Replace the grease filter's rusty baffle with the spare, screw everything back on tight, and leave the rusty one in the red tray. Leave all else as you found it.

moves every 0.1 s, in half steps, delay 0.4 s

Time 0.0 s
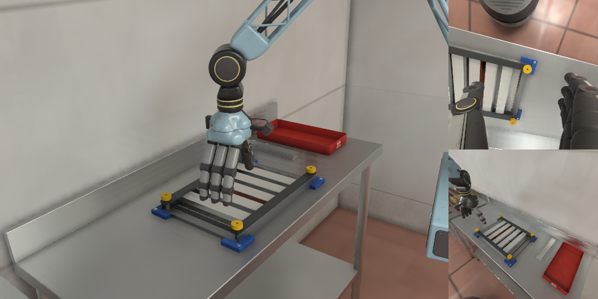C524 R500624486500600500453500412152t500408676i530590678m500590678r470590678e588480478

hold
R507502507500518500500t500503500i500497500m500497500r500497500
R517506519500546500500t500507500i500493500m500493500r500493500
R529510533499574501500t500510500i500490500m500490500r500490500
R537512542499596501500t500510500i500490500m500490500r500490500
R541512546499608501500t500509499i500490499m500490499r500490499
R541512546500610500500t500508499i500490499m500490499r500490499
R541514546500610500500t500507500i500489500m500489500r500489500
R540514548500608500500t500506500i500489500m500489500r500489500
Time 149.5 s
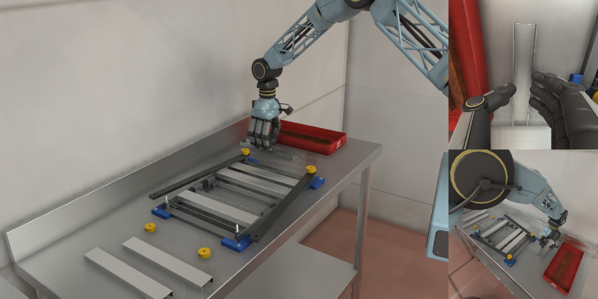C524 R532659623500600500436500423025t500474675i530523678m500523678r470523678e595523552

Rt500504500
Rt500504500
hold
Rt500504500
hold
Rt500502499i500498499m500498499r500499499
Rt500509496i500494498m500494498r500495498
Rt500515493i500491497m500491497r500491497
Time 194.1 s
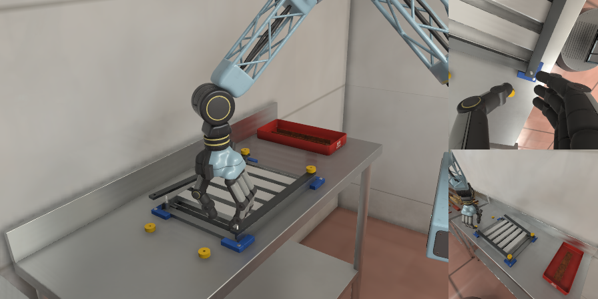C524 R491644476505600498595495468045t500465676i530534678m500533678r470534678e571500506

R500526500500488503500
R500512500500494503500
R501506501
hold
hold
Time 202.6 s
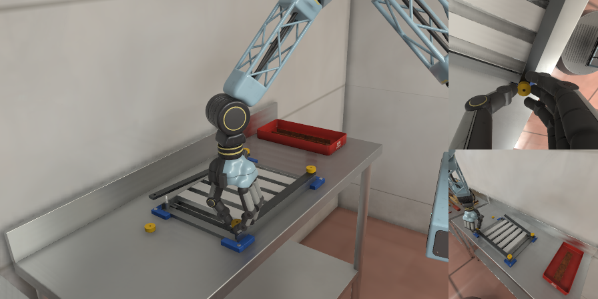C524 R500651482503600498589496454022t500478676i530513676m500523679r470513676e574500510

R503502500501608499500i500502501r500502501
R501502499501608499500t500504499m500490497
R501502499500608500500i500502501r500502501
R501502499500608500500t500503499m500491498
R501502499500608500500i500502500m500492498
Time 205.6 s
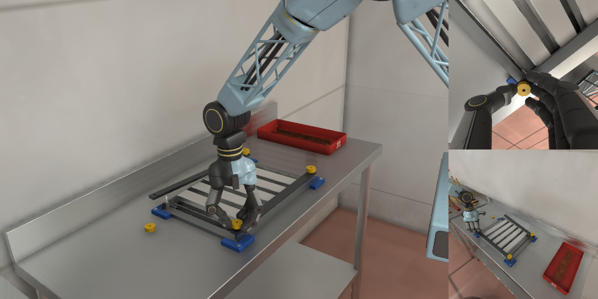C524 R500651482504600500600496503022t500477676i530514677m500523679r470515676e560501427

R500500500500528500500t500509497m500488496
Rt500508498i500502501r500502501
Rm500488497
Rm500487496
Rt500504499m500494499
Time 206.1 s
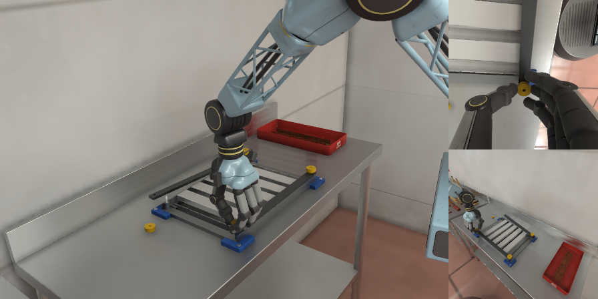C524 R500651482503600498577496436022t500478676i530511676m500523679r470512676e558507418

R499498501t500500499i500499500m500500499r500499500
Rt500499500i500500499m500501500r500500499
R499498501500498500500i500501499r500501499
R500498500500480500500t500499500m500500499
R499498499500450500500t500498499i500503500m500501499r500503500
R499500499500424500500t500494500i500507501m500504500r500507501
R500500497500406500500t500493500i500512502m500506500r500511502
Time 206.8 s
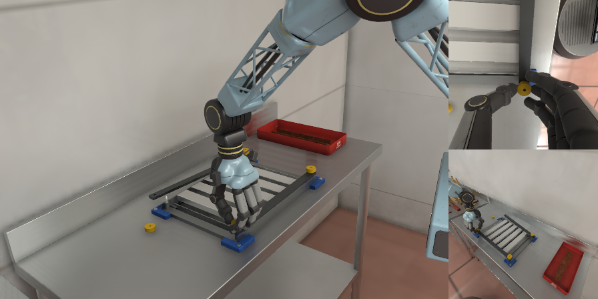C524 R500651482503600497577496436025t500477676i530512676m500526679r470513676e558507418

R500500497500398500500i500511502m500504499r500510502
R503500497500394500500t500498500i500508501m500500499r500508501
R501500499499392501500r500504501
R501498499499392501500i500503500m500498500e514474543
R501498499500392500500m500498500r500501500
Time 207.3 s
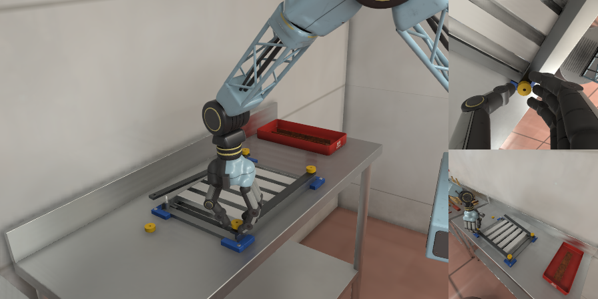C524 R500651482504600500599496489035t500471676i530521677m500530679r470522677e559503424

R503500497500392500500
R503500500500392500500
R504498502499392501500
R501498499499392501500
R503500500500392500500
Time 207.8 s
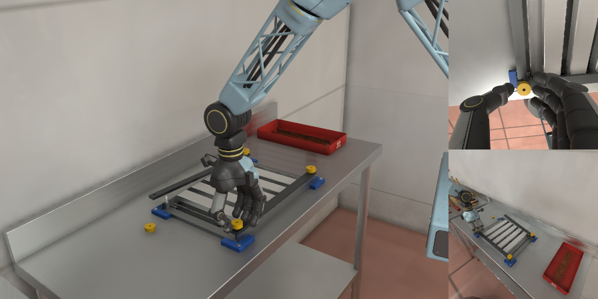C524 R500651481503600503566496575035t500470676i530528678m500529678r470527678e563497435

R503500500499394499500
R503500500499396499500
R500498503499396501500
R501500501499396501500
R501500501500398500500
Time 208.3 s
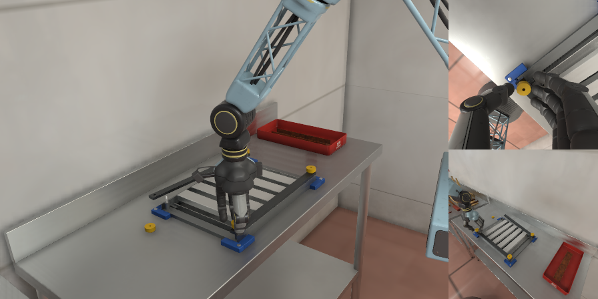C524 R501651481499600504475496597035t500470676i530528678m500528678r470528678e567491449

R501500501500398500500
R500498503499396499500
R501498504499396499500
R500500503499396499500
R500500500499398501500
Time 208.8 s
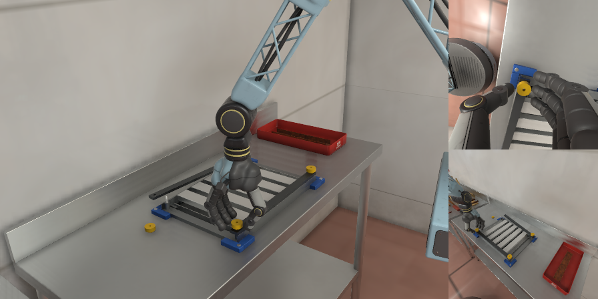C524 R501651481497600502407496538035t500470676i530528678m500528678r470528678e570489463

R500500503499398501500
R500500503499396501500
R499500501499394499500
R499500501499392499500
R499500501500392500500
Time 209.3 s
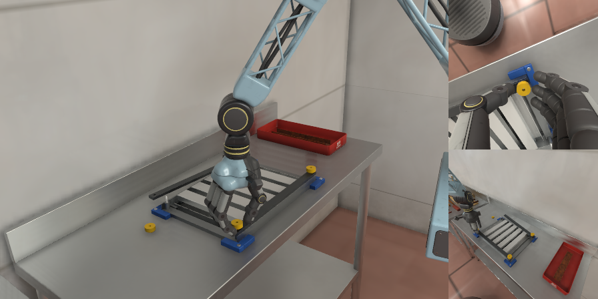C524 R501651482497600499414497448035t500470676i530528678m500528678r470528678e572489478

R499500501499392501500
R499500499500392500500
R497502500500392500500e500518545
R499500499500392500500
R499500499499392499500
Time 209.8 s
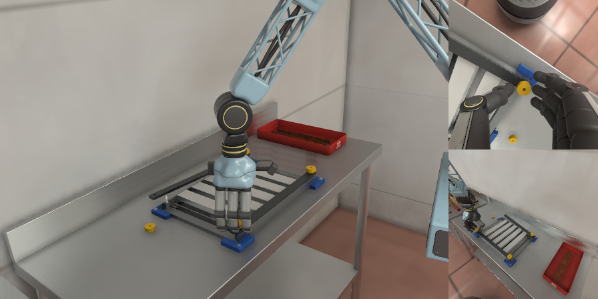C524 R501651482500600497493497400035t500470676i530528678m500528678r470528678e574492492

R499500499500392500500
R499500499500392500500
R500500497500392500500
R500500500497400500500
R500500500499412501500
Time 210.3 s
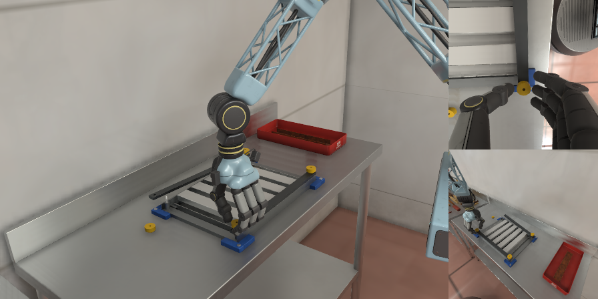C524 R500651482503600498579496438035t500470676i530528678m500528678r470528678e574497505

R501500499500438500500
R500500497500470500500
R499502499500492500500
hold
hold
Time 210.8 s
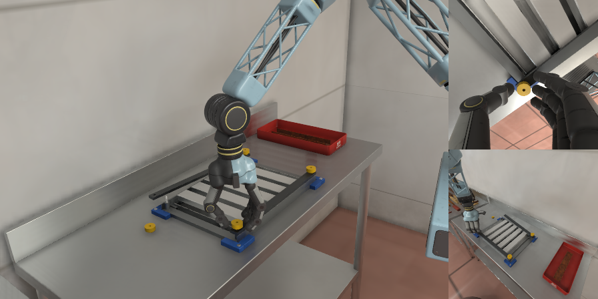C524 R500651482503600500598497521035t500470676i530528678m500528678r470528678e575503517

hold
Rt500502500i500499500m500498500r500499500
Rt500505500i500495500m500495500r500496500
R500502500500502500500t500505500i500492500m500495500
Rt500505500i500495500m500495500r500496500
R500502500500502500500t500505500i500495500m500500499r500496500
R500502500t500505500i500496500r500496500
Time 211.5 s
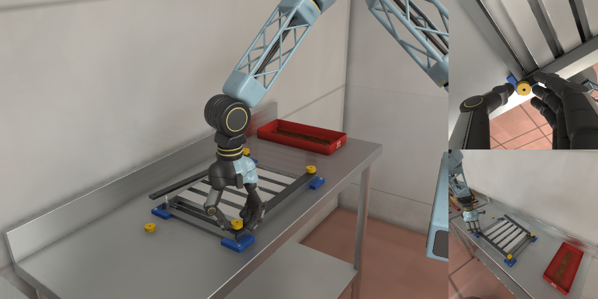C524 R500651481503600501596496528034t500470676i530528678m500528678r470528678e575504518

R500502500500502500500t500501500i500497500r500496500
R500502500500506500500t500503499i500500499m500497500r500501500
R501500501500530500500t500508497i500498499m500494499r500498499
R501500501500560500500t500513495i500496498m500491498r500496498
R500500503500586500500t500514494i500495498r500495498
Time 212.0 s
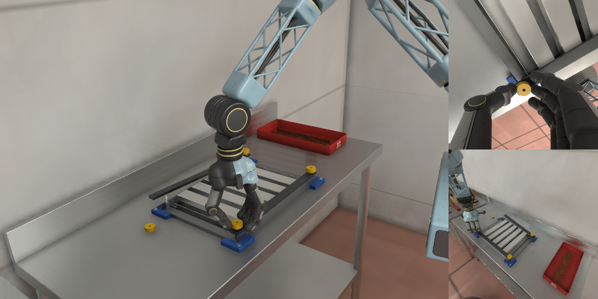C524 R500651481503600501596496527026t500476676i530520678m500526678r470522678e575504518

R500500503500600500500i500495499m500491498r500496499
R503500503500608500500t500512496m500490498
R503498503500610500500m500489497
R503498503500610500500r500499500
R504500502500610500500t500512496m500488497r500499500
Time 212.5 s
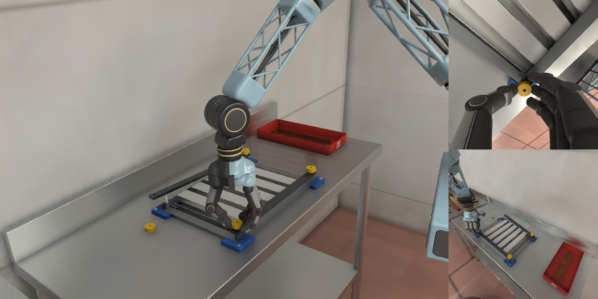C524 R500652482504600499599496490022t500479675i530516676m500525678r470517676e574502514

R504500502501608499500i500499500
R504500502501608499500r500499500
R506500500500608500500m500487497r500499500
R506500500500608500500
R504500499501608499500
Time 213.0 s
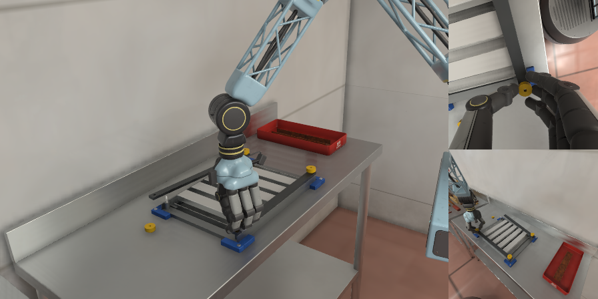C524 R500652482502600496547496412022t500480675i530513676m500526678r470515676e574496502

R504500496501608499500i500499500m500485496r500499500
R504500496501608499500
R503500497503608500500
R502500496501606499500t500510496m500486496
R502500496501604499500t500509497i500501500m500487497r500501500
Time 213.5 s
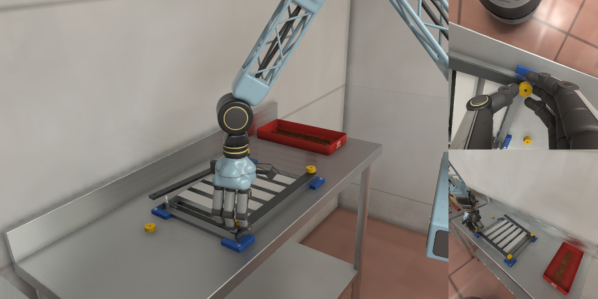C524 R501652483499600496454496411022t500481675i530512676m500526679r470514676e573491489

R502500496500604500500
R500500494503604500500t500508497
R499500496501604499500e489502430
R499500496501604499500i500501500
R497500497501604499500m500487496
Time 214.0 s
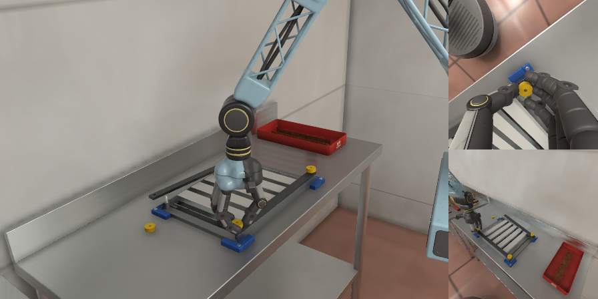C524 R502652482497600499401497486022t500481675i530511676m500526679r470513676e571489474

R497500497501606499500
R497500497500608500500m500486496
R497500500500608500500t500510496i500499500
R497500500500608500500m500485496r500499500
R497500500501608499500t500511496
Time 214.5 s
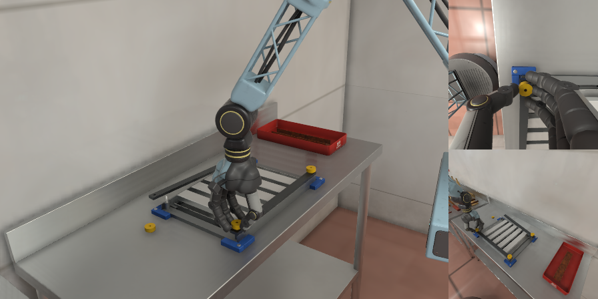C524 R502652481498600502430497571022t500480675i530513676m500526679r470514676e569490458

R496500501501608499500
R496500501500608500500t500510496m500486496
R497500503500608500500t500509497m500488496r500501500
R498500504500608500500t500508498i500501501m500489497
R498500504501608499500t500507498m500488497r500502501
